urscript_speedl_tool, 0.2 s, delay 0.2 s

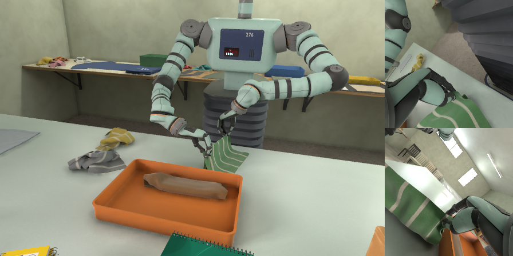R 59 391 753, 40 90 -19, 81 -44 -39, 0, tips 15 39 102, 18 48 105, 2 40 103. L 156 394 946, 10 99 -4, 89 -11 -44, 0, tips 11 -37 103, 17 -46 105, 1 -46 104. Base. Camera 470, 1 37 93, 100 -3 0

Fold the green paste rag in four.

speedl(in_tool([-0.002, -0.101, 0.017, -0.13, -0.01, -0.01]), a=5) # right
rq_move(255) # right
set_thumb([0.000, 0.000, 0.000]) # right
set_index([0.000, 0.000, 0.000]) # right
set_middle([0.000, 0.000, 0.000]) # right
speedl(in_tool([-0.003, -0.091, 0.051, -0.18, -0.01, 0.00]), a=5) # left
rq_move(255) # left
set_thumb([0.000, 0.000, 0.000]) # left
set_index([0.000, 0.000, 0.000]) # left
set_middle([0.000, 0.000, 0.000]) # left
set_base([0.000, 0.000, 0.00])
